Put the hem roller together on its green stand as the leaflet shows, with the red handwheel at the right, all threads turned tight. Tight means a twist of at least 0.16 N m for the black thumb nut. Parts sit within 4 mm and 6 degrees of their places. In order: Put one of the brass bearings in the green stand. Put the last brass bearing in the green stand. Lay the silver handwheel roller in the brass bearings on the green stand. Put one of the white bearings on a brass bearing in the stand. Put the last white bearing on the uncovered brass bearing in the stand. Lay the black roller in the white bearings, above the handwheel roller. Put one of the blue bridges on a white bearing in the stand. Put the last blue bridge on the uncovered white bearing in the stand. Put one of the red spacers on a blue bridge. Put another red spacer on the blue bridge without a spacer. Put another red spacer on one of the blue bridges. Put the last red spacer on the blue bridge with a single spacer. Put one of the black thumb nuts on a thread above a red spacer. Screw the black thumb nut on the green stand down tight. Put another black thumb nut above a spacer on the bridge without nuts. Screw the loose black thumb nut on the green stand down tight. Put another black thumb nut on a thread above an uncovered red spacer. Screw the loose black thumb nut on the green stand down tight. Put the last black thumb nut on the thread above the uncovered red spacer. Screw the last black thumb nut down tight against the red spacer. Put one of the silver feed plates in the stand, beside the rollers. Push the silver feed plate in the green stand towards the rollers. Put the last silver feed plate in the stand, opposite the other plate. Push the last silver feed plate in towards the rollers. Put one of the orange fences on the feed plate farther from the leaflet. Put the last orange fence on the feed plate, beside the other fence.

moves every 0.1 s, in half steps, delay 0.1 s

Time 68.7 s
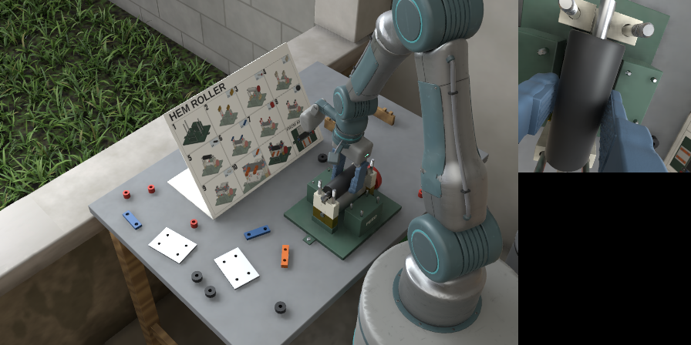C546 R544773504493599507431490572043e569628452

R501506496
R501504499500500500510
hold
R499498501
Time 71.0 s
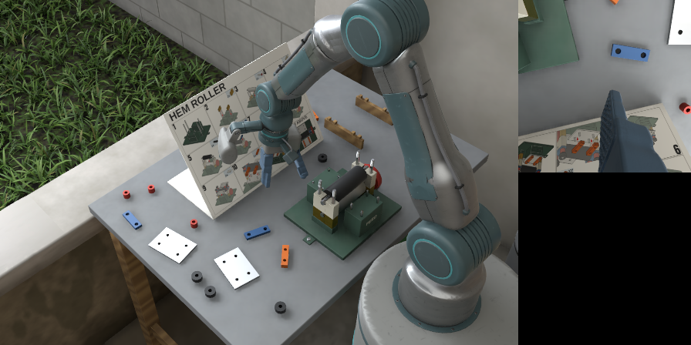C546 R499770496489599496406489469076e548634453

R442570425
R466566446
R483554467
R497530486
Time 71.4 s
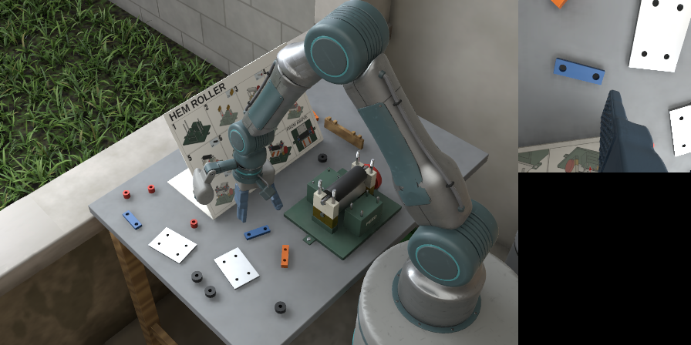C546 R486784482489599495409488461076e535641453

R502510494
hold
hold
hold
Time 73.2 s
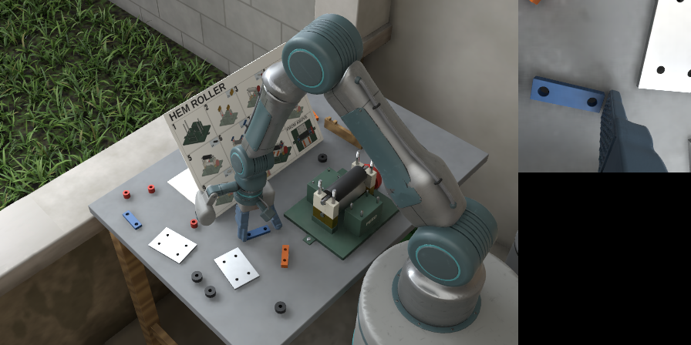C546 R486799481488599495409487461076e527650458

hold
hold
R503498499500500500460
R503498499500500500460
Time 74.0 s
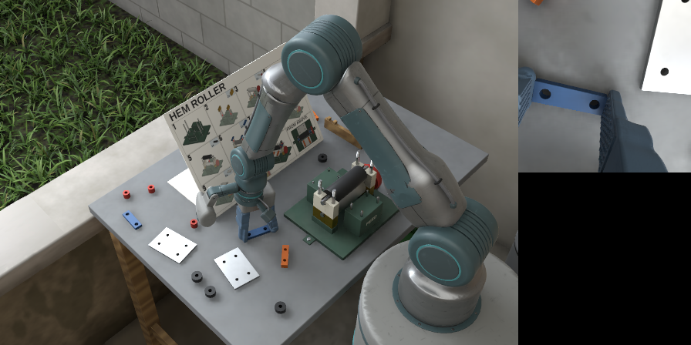C546 R486799481489599495409488461063e527650459

R503502499499500502490
hold
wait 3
R503470499499510502500
R504436500499522502500
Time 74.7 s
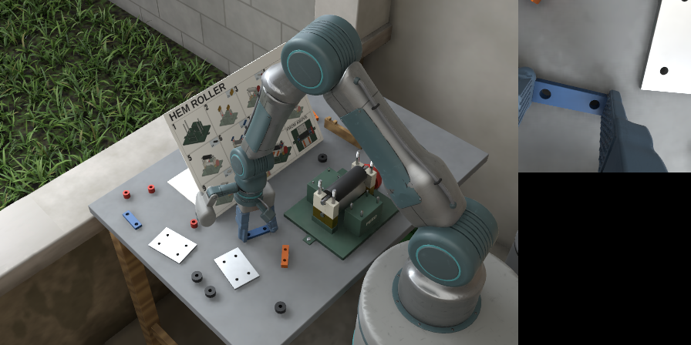C546 R486799481489599495408488462063e527650459

R512400502500538500500
R523386505500550500500
R537382511500556500500
R553388515500558500500
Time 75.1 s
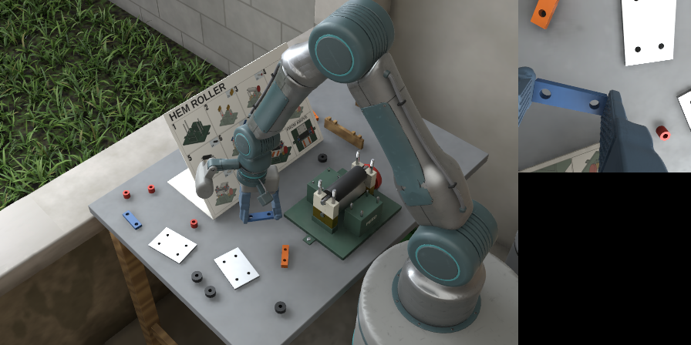C546 R489779482487599499401487490063e537638451

R572400520500558498500
R586412523500558498500
R601428528500558498500
R609444530501558498500
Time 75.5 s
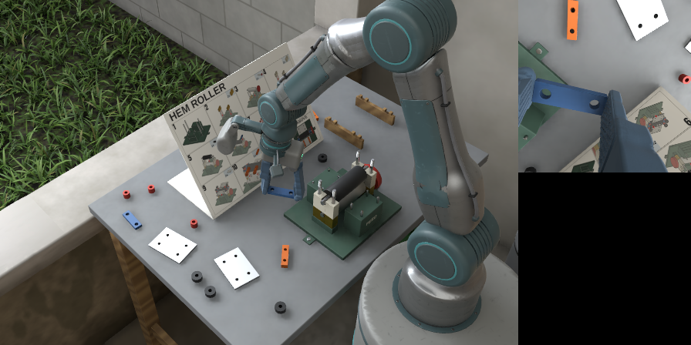C546 R504759486487599504406486531063e556626440

R610462530501554497500
R604478527501550497500
R582498522501542497500
R555512514500530497500
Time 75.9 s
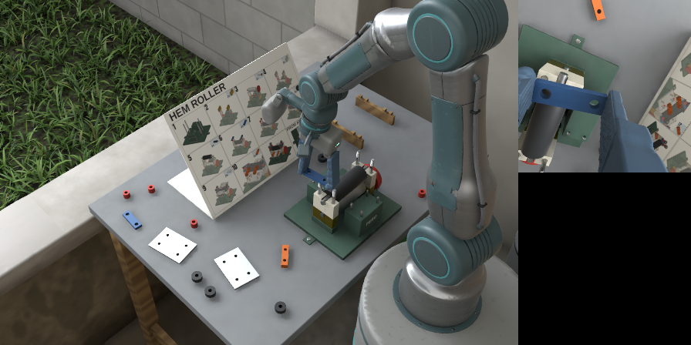C546 R525752492489599508425486564063e571621433

R528512507500516497500
hold
hold
R501498499
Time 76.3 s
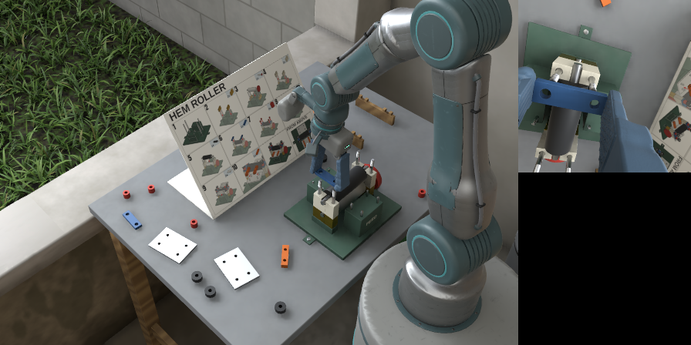C546 R530755493491599509431487572063e572621433

R501500499
R501510499
R500520497
R500520497
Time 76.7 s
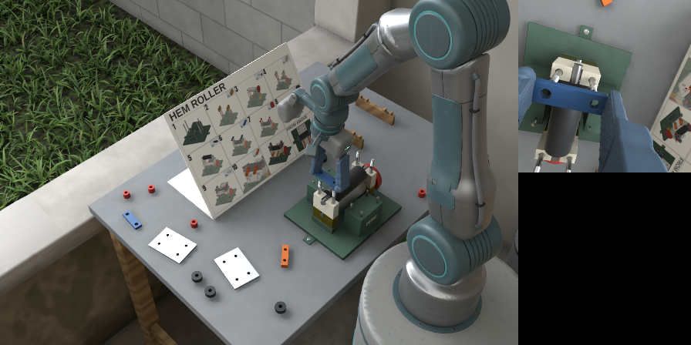C546 R530756493491599509431487571063e571622434

R500514497
R501508499
R501508499
R501510499
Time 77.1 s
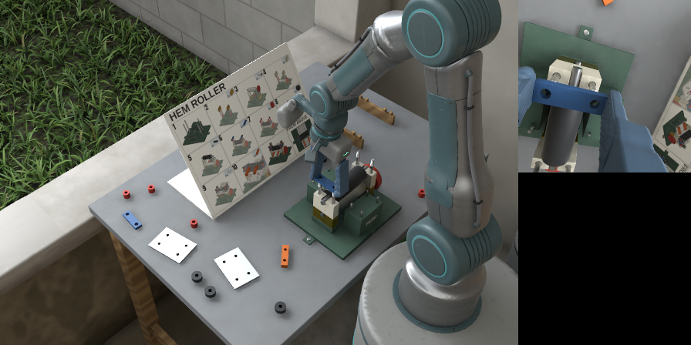C546 R530760493491599509431487571063e570622437

R501510499
R501506499
R501500499
hold
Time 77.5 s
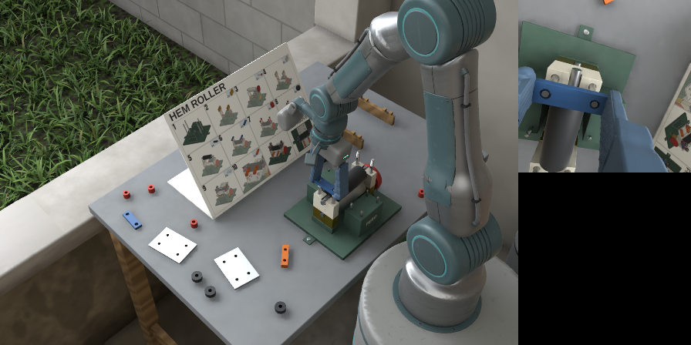C546 R530762493491599509431487571063e568623439

hold
R501510499
R501522499
R500530497
R500528497
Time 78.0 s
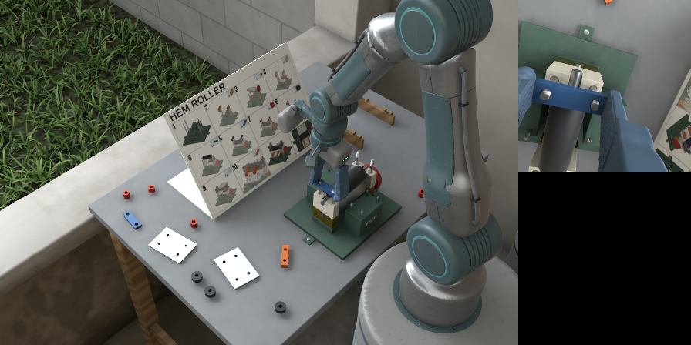C546 R530764493491599509431487571063e567624441

R501524499
R501516499
R501508499
R500504497500500500510
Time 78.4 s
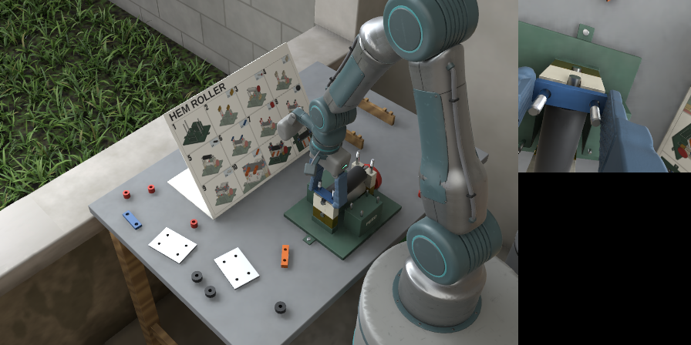C546 R530770493491599509431487572063e564626445

R500500500500500500507
hold
R500498500
hold
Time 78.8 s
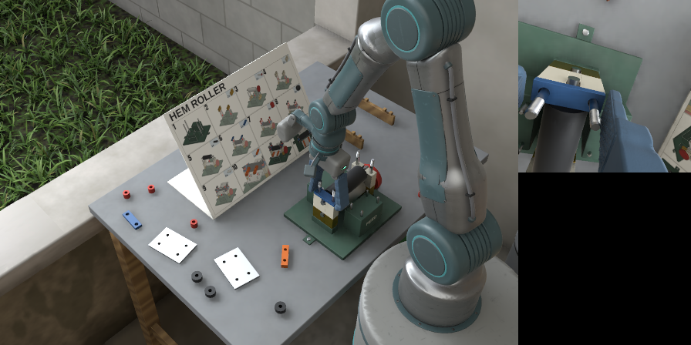C546 R530770493491599509431487572070e564626446

hold
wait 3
R501462499
R499426499
R482402499501500501500
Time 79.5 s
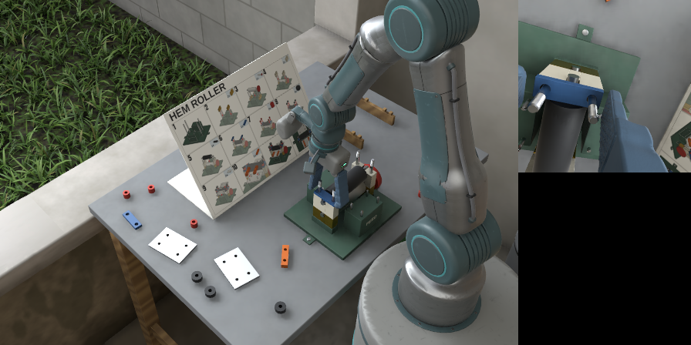C546 R529766494491599509431487571070e565625444

R459406500500500500506
R418426506500502500500
R386454509
R366480510
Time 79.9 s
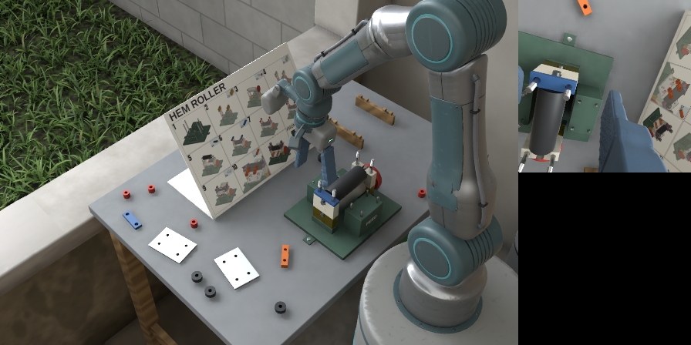C546 R518749494491599510432487572076e570622433

R362494510500502500500
R362504510
R363512509500502503500
R364518508500502503500
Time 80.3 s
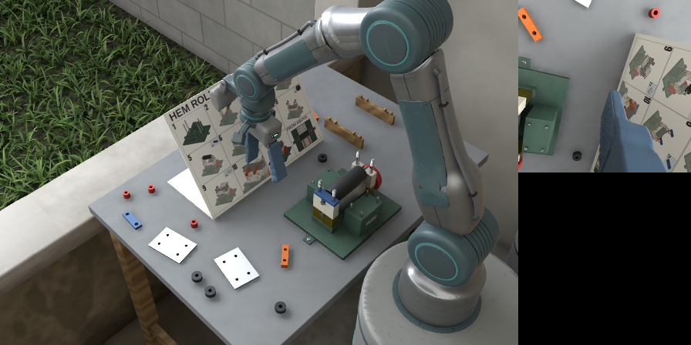C546 R490748497492599510433488573076e555627440

R365524509500502503500
R365528509500502503500
R367532509
R367536510500502503500
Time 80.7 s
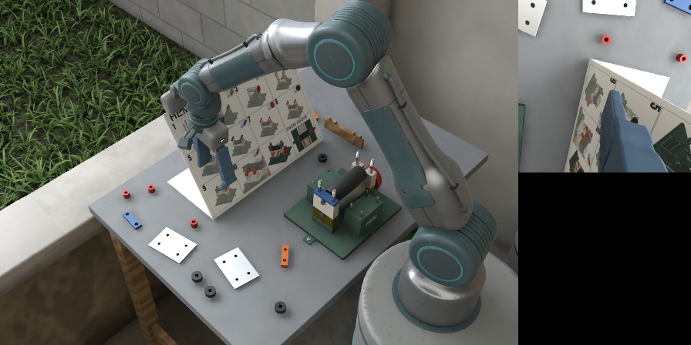C546 R461753499492599509434488574076e536637447

R370540510
R372546509500502503500
R374552509
R380562509502502501500
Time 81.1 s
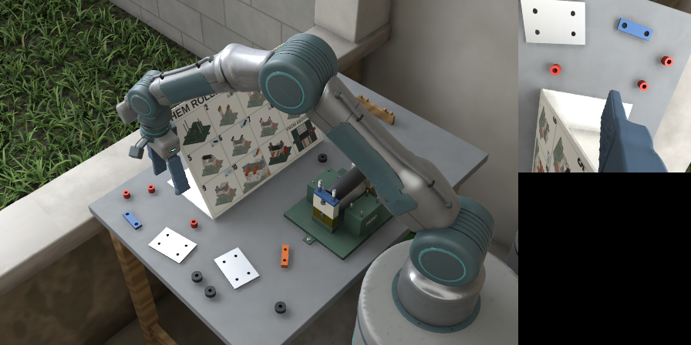C546 R434762501493599509435488575076e517655453

R389570509
R404582506502502504500
R424586507
R453580503500502503500
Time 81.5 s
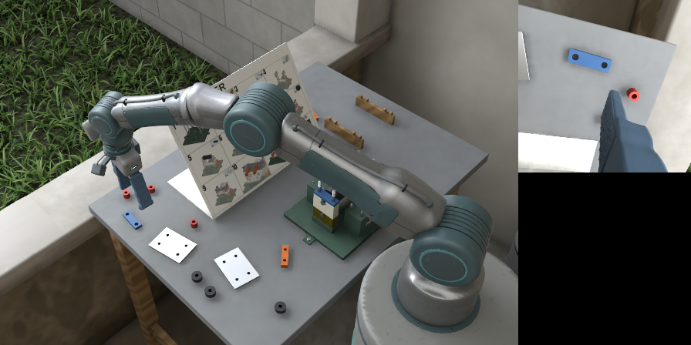C546 R412777503493599510436488576076e500682456

R477564500
R493536499
R500512500
hold
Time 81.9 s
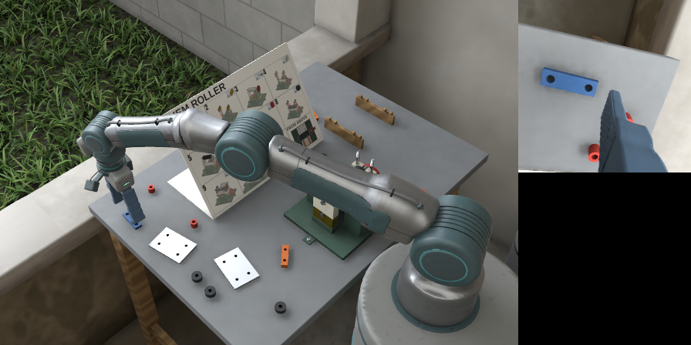C546 R407788503493599510437488576076e495699457

hold
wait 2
R506496499
R507496498
hold
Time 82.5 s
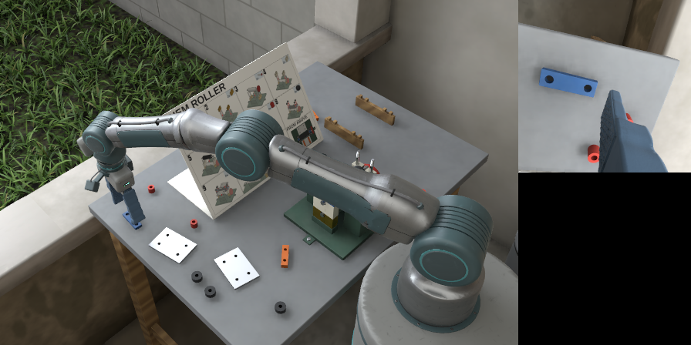C546 R407788503492599510437488576076e495699457

hold
hold
R504516501
R506536499
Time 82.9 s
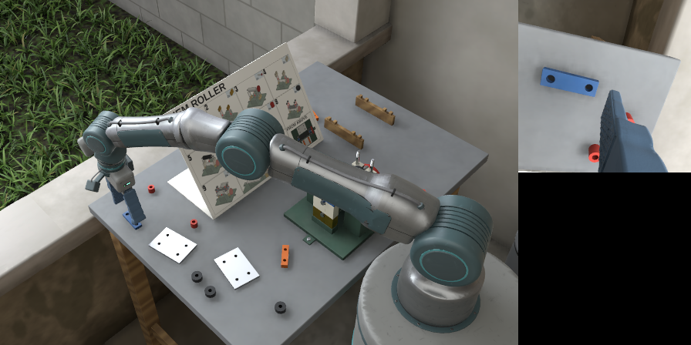C546 R407788503492599510437488576076e495698457

R507542498
R507534498
R505522497
R505516497
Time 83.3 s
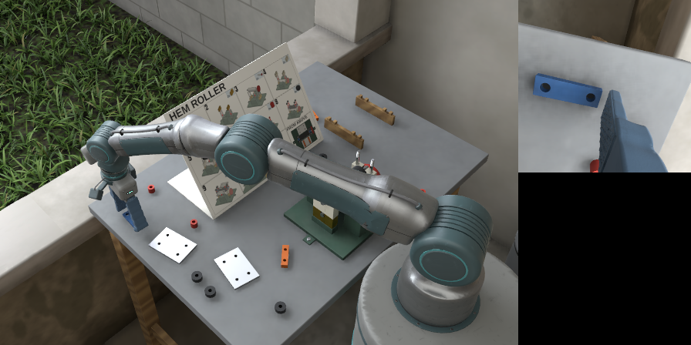C546 R408796503492599510437488576076e495702458

R505508497
R507504498
hold
hold
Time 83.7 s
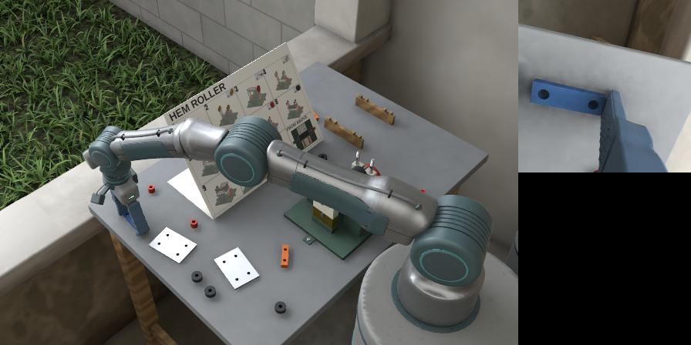C546 R408799502492599510437488576076e494703457

hold
R503496500502500501460
R503496500502500501460
R504496498500500500460
R503498500500500500460
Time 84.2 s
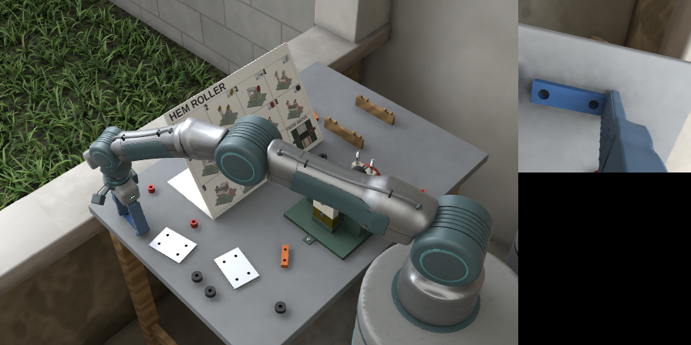C546 R408799502492599510437487576071e494703457

R502502501502500501490
R503502500502500501490
R503502500500500500490
hold
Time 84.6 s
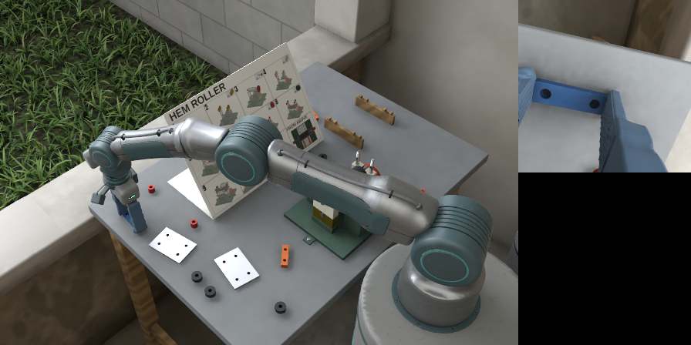C546 R408799502492599510436487576063e494703457

hold
hold
hold
R507466498
R515430497
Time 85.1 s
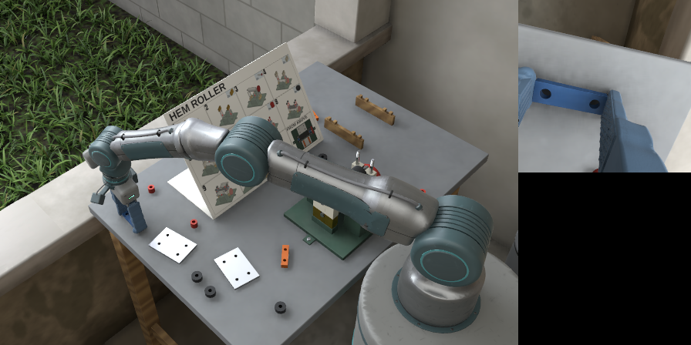C546 R408799502492599510436487576063e494703457

R535394492500498503500
R561388485
R582392481
R598404481
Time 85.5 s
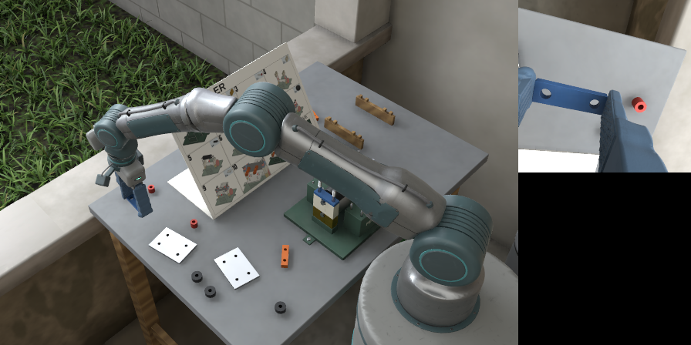C546 R416779501490599511436486576063e500682455

R608418484498498496500
R615426485
R621436488
R624442491498498499500
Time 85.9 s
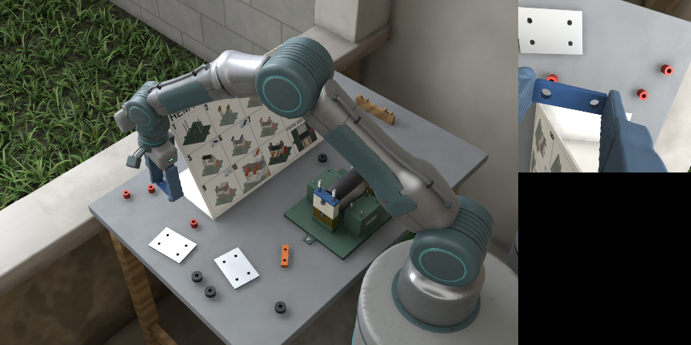C546 R438763497491599510435486575063e516656451

R626446495
R628450497
R629456502498498496500
R631460506
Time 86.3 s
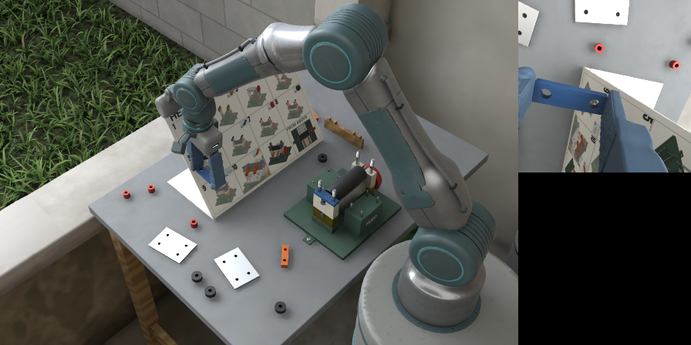C546 R464752496490599510435486574063e535638447

R631464509
R631466513498498499500
R633470517
R633472520
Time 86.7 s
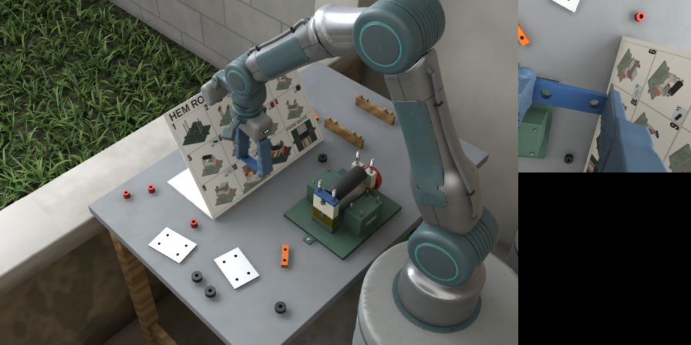C546 R491746499490599509433486573063e553628441

R632476523
R631480527500498497500
R631488533
R631494536
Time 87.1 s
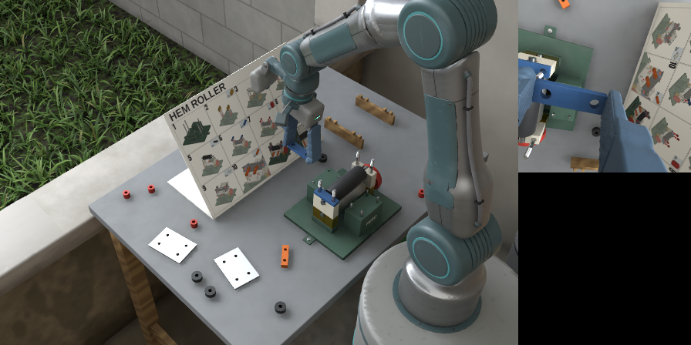C546 R518742504490599509432486573063e568623436

R628502540
R624512541500498497500
R614532543
R598548541
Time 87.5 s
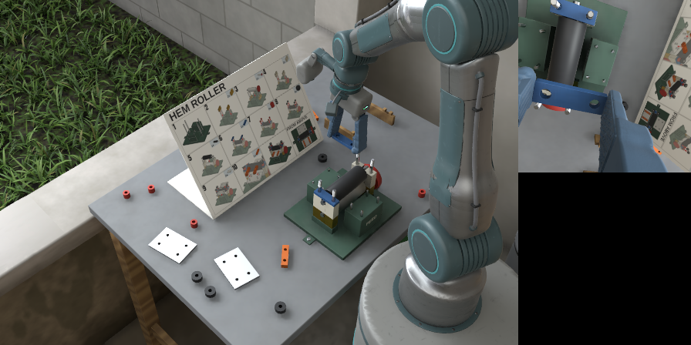C546 R544743512490599509432487572063e576621435

R565556527
R533552514
R512532505
R504510501501498499500
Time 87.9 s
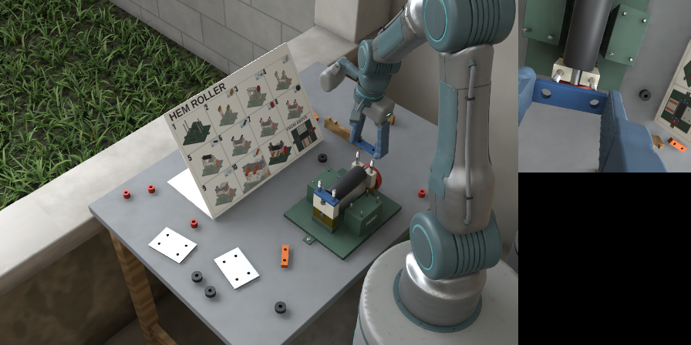C546 R555755517491599508432487572063e577624445

hold
hold
hold
R499498499
R496498499
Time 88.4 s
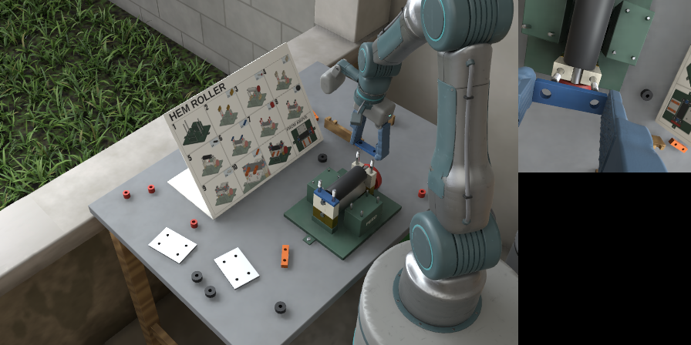C546 R556755517491599509431487571063e577624446

R494498497
hold
hold
hold
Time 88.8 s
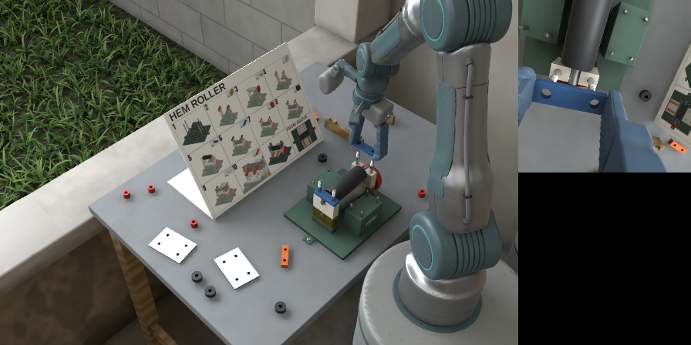C546 R555755518491599509431487571063e577624446

R500506497
R500516497
R500518497
R501512496
R501508496
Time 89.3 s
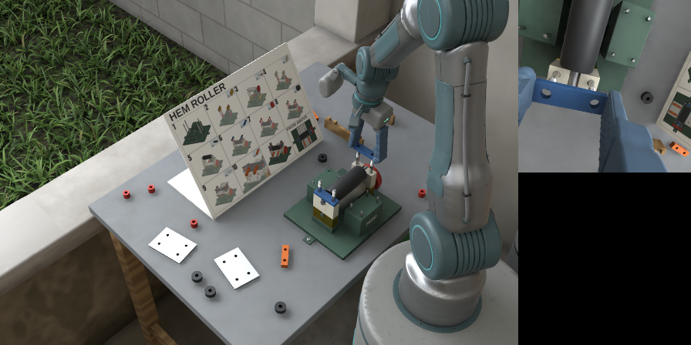C546 R555758518491599509431487571063e576625449

R500508497
R500510497
R500510497
hold
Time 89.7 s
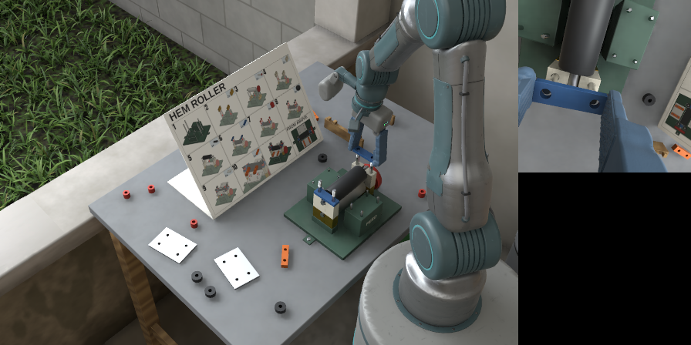C546 R555760517491599509431487571063e576626450

R500500497
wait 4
R500496497
R501496496
hold
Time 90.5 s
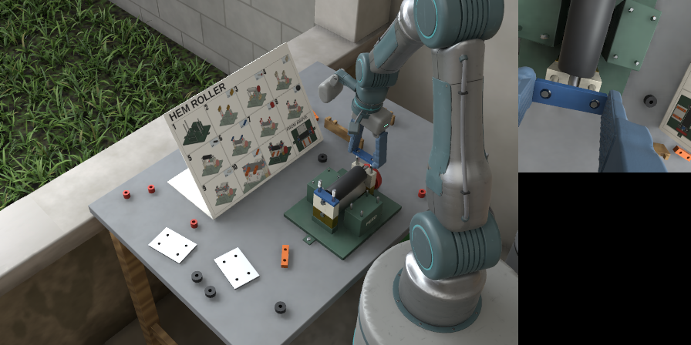C546 R555762517491599509431487571063e576626451

hold
hold
R500508497
R500520497
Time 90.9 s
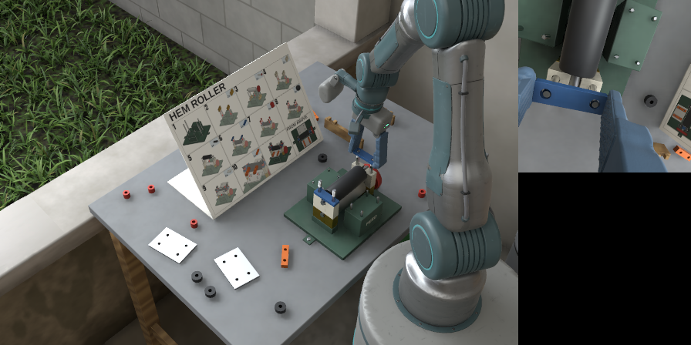C546 R555762517491599509431487571063e576626451

R500530497
R500530497
R500526497
R501522496500502500500
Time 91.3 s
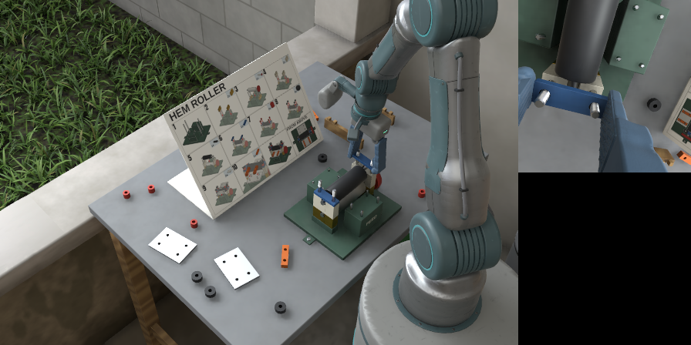C546 R555767517491599509431487571063e575628455

R500510497
R500504497501500501510
R500502497500500500507
R499500499
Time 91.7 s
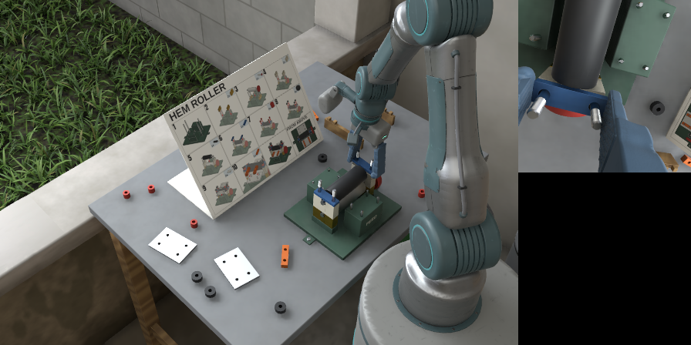C546 R555770517491599509431487572064e574629457

hold
hold
R500496497
hold
hold
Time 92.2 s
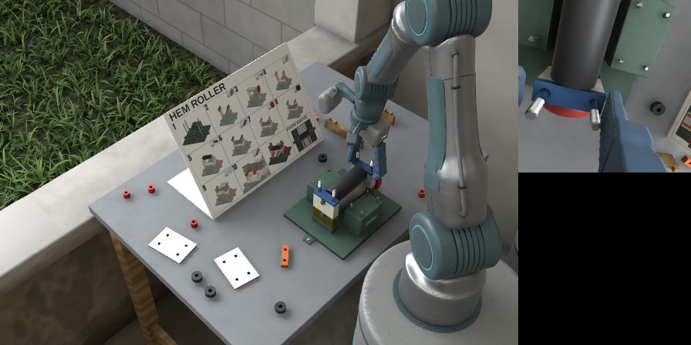C546 R555770517491599509432487572070e574629458

hold
R500464497
R503430497500496500500
R514414494500480500500
R532428492499460499460
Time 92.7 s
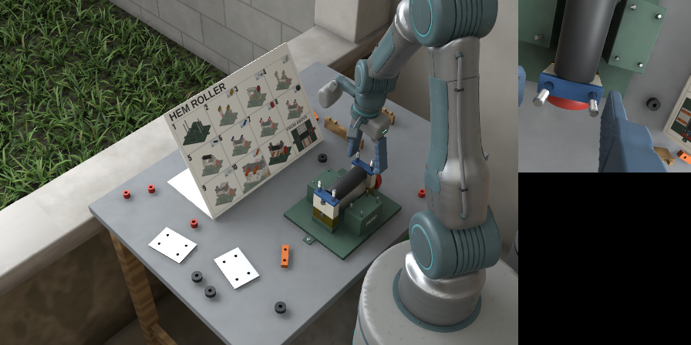C546 R555763517491599509431487571070e576627452

R569458488499436499500
R604492482497416497500
R623524478498404497500
R623548477500400494500
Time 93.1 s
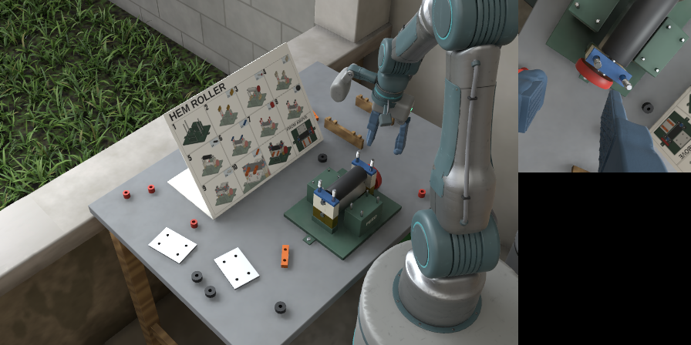C546 R568754515489599504408488536041e582624445

R612572478501400494500
R597588479502400492500
R575602483501404492500
R551604486502410494500
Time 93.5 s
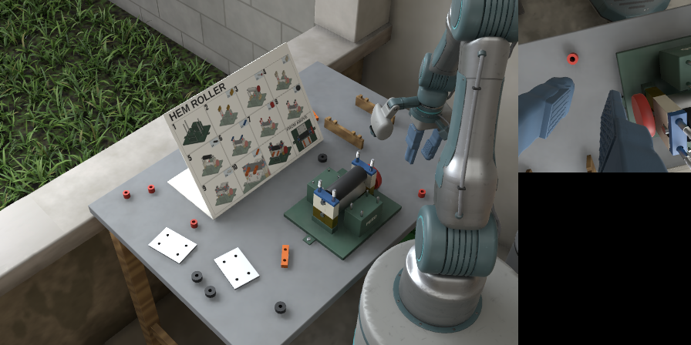C546 R591768512492600498406491466030e590628456

R528590490503428495500
R512568494502448497500
R503536497501472496500
R502512499500490497500
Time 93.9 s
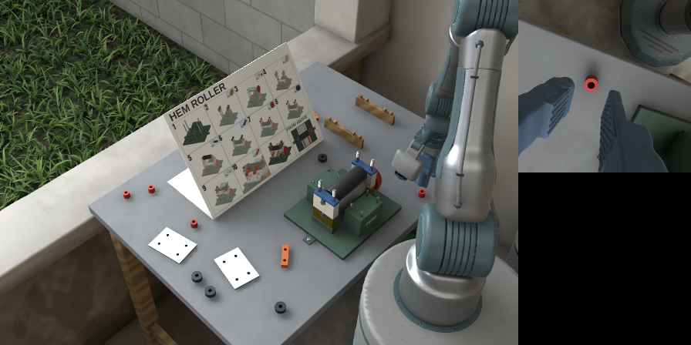C546 R599787510496600496437494423030e595637471

hold
hold
R500518497
R500538497
